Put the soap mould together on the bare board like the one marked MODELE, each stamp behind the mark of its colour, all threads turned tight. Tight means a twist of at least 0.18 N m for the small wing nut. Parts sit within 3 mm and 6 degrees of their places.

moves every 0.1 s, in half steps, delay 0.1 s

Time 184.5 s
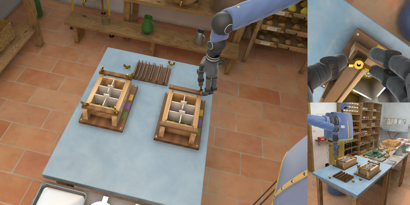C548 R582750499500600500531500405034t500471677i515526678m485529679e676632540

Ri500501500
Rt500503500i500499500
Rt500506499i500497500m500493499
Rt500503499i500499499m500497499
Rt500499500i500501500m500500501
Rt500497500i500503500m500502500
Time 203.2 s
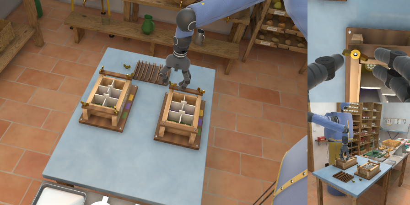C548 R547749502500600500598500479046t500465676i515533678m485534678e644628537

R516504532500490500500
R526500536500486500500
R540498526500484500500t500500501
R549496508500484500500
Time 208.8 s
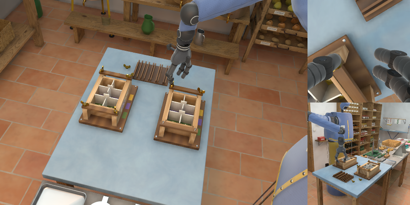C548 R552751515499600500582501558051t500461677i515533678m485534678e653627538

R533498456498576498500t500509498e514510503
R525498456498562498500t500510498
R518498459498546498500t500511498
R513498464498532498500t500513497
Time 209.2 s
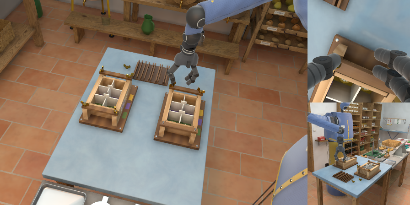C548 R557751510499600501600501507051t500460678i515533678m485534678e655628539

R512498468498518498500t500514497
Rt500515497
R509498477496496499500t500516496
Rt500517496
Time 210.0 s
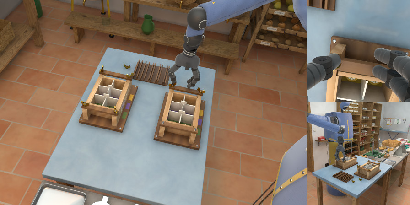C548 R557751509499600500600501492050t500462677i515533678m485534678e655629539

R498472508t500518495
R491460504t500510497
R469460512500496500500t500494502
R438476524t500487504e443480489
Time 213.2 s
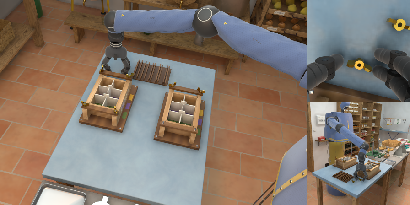C548 R472776545500600500600500503046t500465677i515533678m485534678e568656495

hold
Rt500504500i500496500m500496500
Rt500505500m500495500
Rt500505500i500495500m500495500
Rt500501500i500499500m500499500
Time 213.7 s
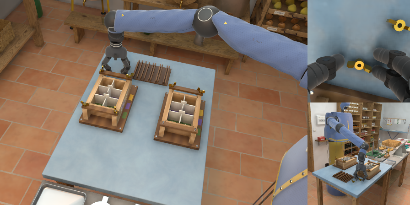C548 R473776545500600501600500503039t500469677i515530678m485531678e568656495

Rt500504499i500497499m500497499
Rt500509498i500494499m500493499
R505494495t500512497i500491498m500490498
R505478493
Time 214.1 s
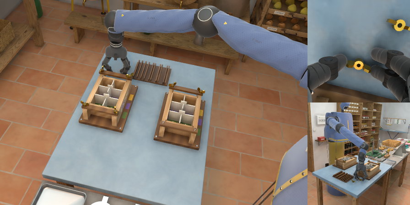C548 R473776545500600501600500503033t500472676i515526677m485529678e568656495

R508458489500504500500i500495499m500488497
R517430477500508500500t500505499i500499500m500490498
R526408460500512500500t500503499i500502501m500492498
R534390450500518500500t500502500i500504502m500493499e552420545
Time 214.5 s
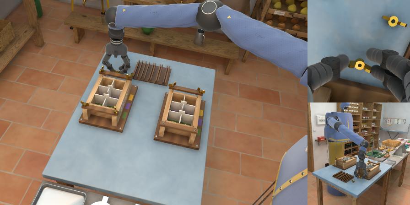C548 R474766542499600501600501499029t500474676i515520676m485530679e576644504

R540388441498522498500t500501500i500504501m500494499
R545396429498524498500t500501500i500503501m500495499
R546410419498528498500t500501500m500496499e551440530
R559444406496534497500i500502501e551454530
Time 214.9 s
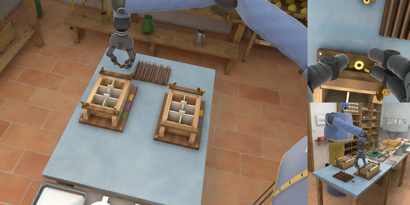C548 R482745530499600502599502483032t500472677i515524677m485529679e591627513

R568472393496540497500i500502500e551474530
R573492386496542497500t500501499m500497499e548478526
R574492384498544500500e541478520
R574492382498544498500e537492520
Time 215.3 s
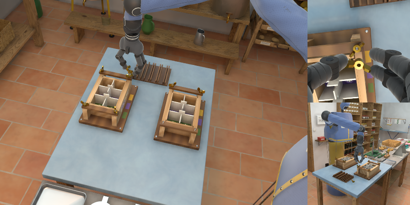C548 R498739506499600502588502452034t500471677i515526678m485529678e603620520

R572492382496542497500m500497499e526488511
R572494384496542497500t500505499i500498500m500495499e519480506
R572494384496542497500t500507498i500496499m500493498e515486505
R572494384498542498500e511500506
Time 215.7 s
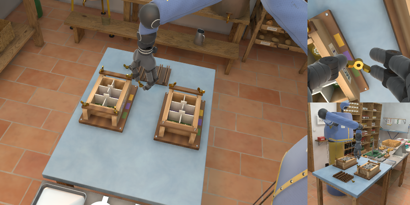C548 R513738482499600501569502428033t500472676i515525677m485529678e608616522

R572494384498544498500t500505499e505508505
R572494384496544499500t500503499i500501500m500495498e498496498
R571496388496542499500t500502500m500495499e492474488
R563504400498536498500t500502500i500502501m500496499e486482489
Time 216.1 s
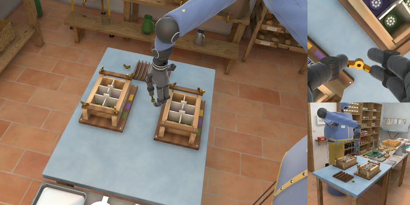C548 R526737462498600501547502412032t500472676i515523677m485529678e608613521

R550514420498528498500e480506490
R530526451498518498500
R512526478i500501500
R503516495t500502499
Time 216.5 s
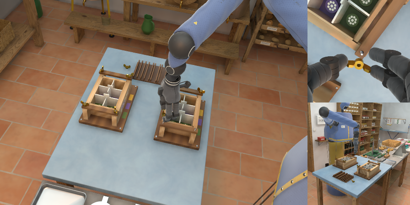C548 R535741449499600501531502405033t500471677i515525678m485529678e605615520

R501504496i500501500m500497499
R501498496498500500500t500501499
Rm500496499
R503498496t500504499i500498500m500494499
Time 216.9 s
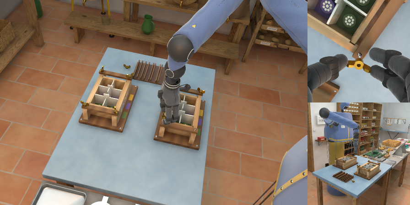C548 R535742448500600500531500405034t500471676i515525678m485529678e605616520

R503506496t500507498i500497499m500493498
R503516496t500509498i500496499m500492498
R503520496t500507498
R503518496t500505499i500499500m500493499
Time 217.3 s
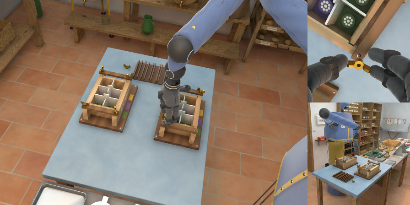C548 R535745448500600500531500405031t500473676i515522677m485529678e604618520

Rt500503499i500501500m500494499
Rt500502500i500502501m500495499
Rt500501500i500503501m500495499
Rt500501500m500496499
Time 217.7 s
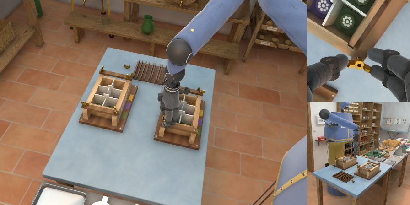C548 R535747448500600500531500405032t500472676i515523677m485529678e604619520

R500500498t500501500i500502500
Ri500502500
R500502498m500497499
R500504498
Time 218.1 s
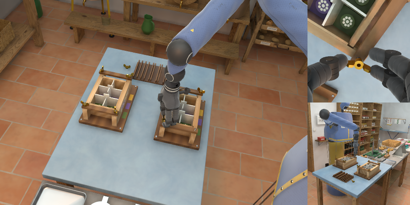C548 R535747448500600500531500405034t500471677i515526678m485529678e604619520

R500508498
R500510498
R500508498
R501504496
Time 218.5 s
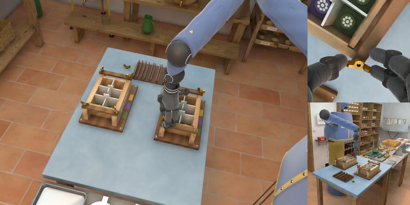C548 R535749448500600500531500405034t500471677i515526678m485529678e603621520

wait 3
R500498498t500501500m500498500
Rt500501500m500499500
Rt500498500i500502500m500502500
Rt500497500i500503500m500503500
Rt500495500i500505500m500504500
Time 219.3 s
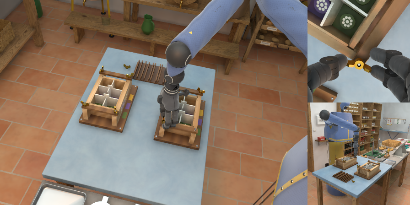C548 R535750448500600500531500405038t500469677i515528678m485531678e603621520

Rt500495500i500506500m500504500
Rm500502500
hold
hold
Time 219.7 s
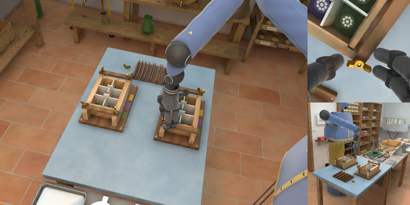C548 R535750448500600500531500405047t500465677i515533678m485534678e603621520

hold
R501498496
hold
R493498493
R482498488e485496491
R479496482
R485496475
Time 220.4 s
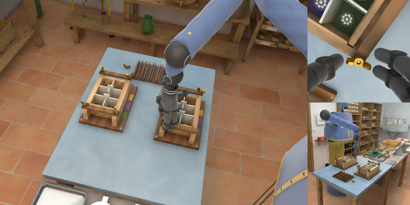C548 R532750446500600500531500405047t500465677i515533678m485534678e600620518

R500496480500498500500
R516500491500496500500
R533502500500492500500
R545500499500488500500
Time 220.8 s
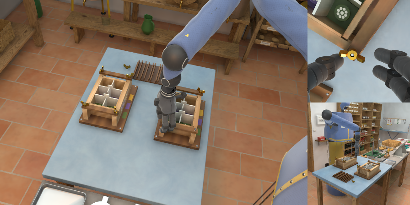C548 R533750444500600500533500406047t500465677i515533678m485534678e600620518

R547498487500486500500t500500499
R541498469500484500500t500501499
R521498455500482500500e482496488
R498498451500482498500t500503499
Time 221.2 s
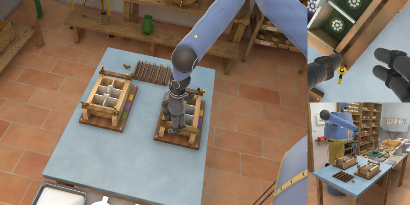C548 R542751441499600500543500410049t500463677i515533678m485534678e601620519

R477498461500482498500t500504499
R457498479500482500500t500503500m500499500
R456498508500482500500
R465498532500482500500
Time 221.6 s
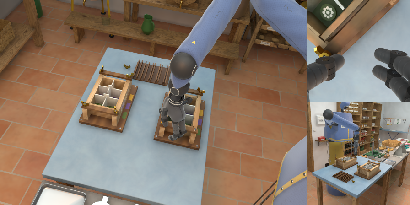C548 R537751435500600500554500416043t500468676i515533678m485534678e594619514

R487498546500482502500t500497501
R513498549500482502500t500496501e547498530
R535496538500482500500t500496501e549498530
R551496518500482500500t500497501e544498525
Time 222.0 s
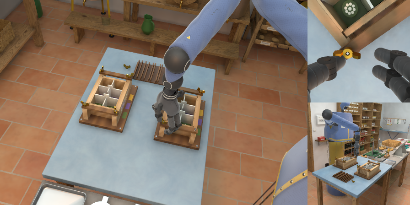C548 R536751445500600500566500425046t500465677i515533678m485533678e601619519

R552498494500482500500t500498500e531500518
R543498470500482500500e504500501
R521498455500484500500t500502499
R495498452500482498500
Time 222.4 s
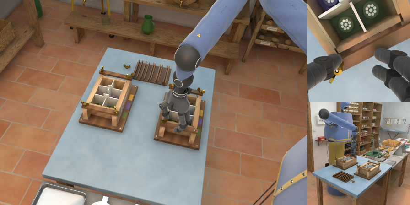C548 R545751443500600500574500433050t500461677i515533678m485533678e603618520

R471498462500482500500t500504500
R455498481500482500500t500502500
R455498510500482500500
R465498534500482500500
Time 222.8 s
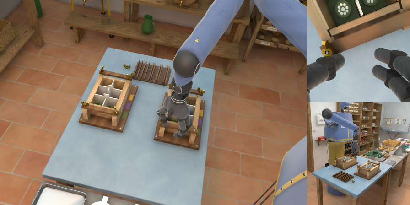C548 R538751438500600500583500444043t500468676i515533678m485533678e597618516

R486498548500482500500t500497501e529496518
R512498551500482500500e542498525
R535496538500482500500t500497501e551498530
R549496518500482500500t500498500e544502525
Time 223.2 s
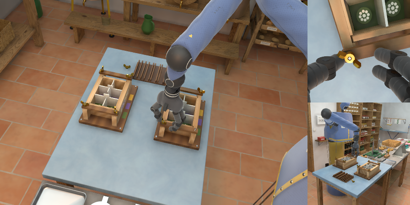C548 R538751447500600500589500454046t500465677i515533678m485533678e604617520

R550496494500482500500e529498516
R540498471500482500500t500502499
R517498456502482500500
R491498451500482500500t500504499
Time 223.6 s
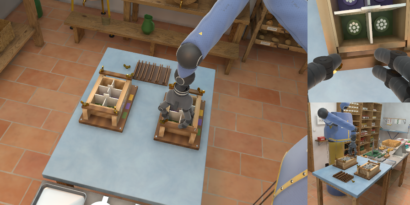C548 R547751446500600500594500466049t500462677i515533678m485533678e606616521

R469498461500482500500
R454498483500482500500t500501500
R453498511500482500500
R464498536500482500500t500498501e507498504
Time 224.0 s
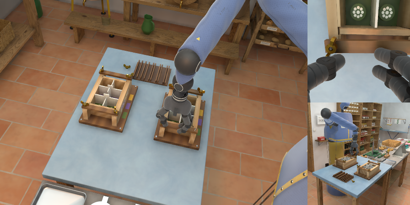C548 R540751441500600500598500478043t500468676i515533678m485533678e600616517

R488498551500482500500t500497501e526496513
R512496551500482500500t500496501e544498525
R533498537500482500500e548502528
R548498518500482500500e544502525
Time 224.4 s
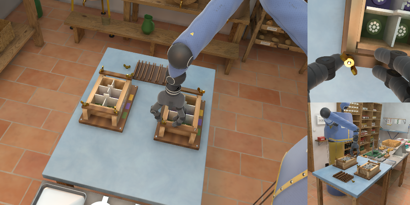C548 R540751451500600500600500493048t500463677i515533678m485533678e607615521

R546498493502484500500e526502515
R537498469502484500500t500503499e504500503
R515496456500482500500t500504499e484496491
R490496449500480500500
